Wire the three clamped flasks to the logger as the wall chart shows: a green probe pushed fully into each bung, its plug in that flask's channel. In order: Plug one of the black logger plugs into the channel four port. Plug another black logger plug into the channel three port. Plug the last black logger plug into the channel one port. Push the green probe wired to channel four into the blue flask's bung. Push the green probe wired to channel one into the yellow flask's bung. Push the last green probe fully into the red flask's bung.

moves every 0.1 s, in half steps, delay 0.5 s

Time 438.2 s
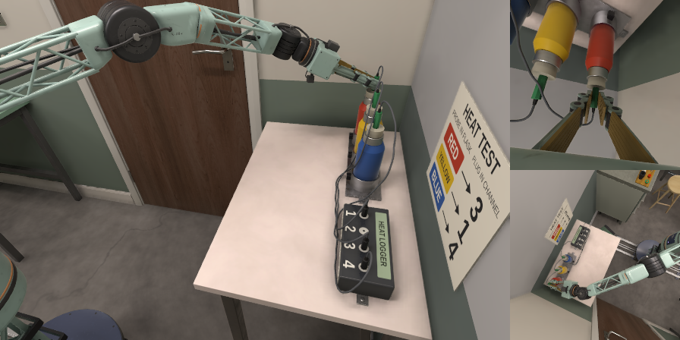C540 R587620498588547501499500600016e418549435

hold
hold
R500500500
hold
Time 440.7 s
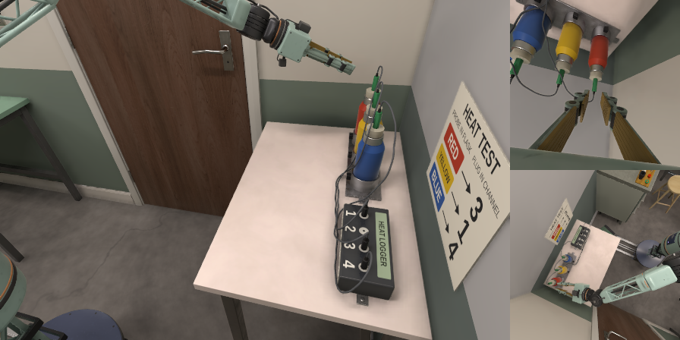C540 R561601498589546502499500600031e402507435

hold
hold
hold
hold
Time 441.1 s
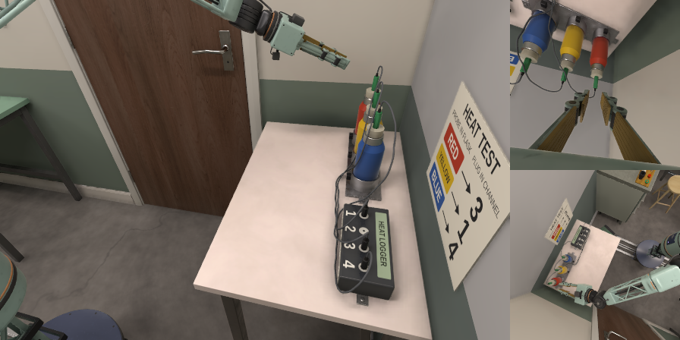C540 R558599498588547501499500600031e400503434

hold
hold
hold
hold
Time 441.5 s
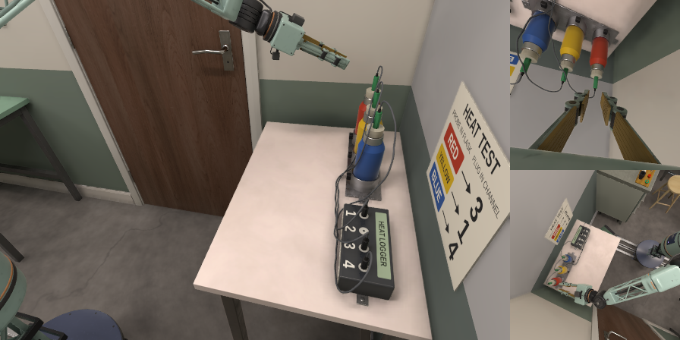C540 R558599498588548501499500600031e400503434

hold
hold
hold
hold
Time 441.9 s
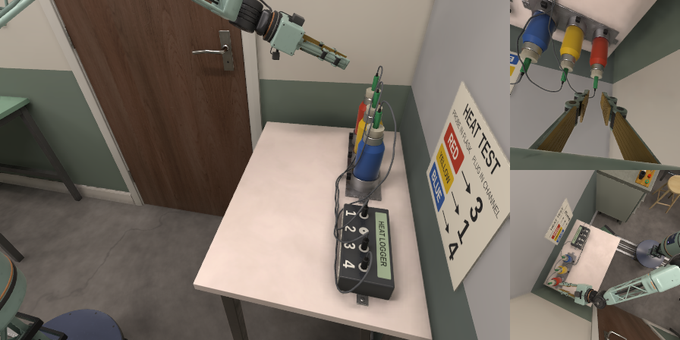C540 R558599498588548501499500600031e400503434

done
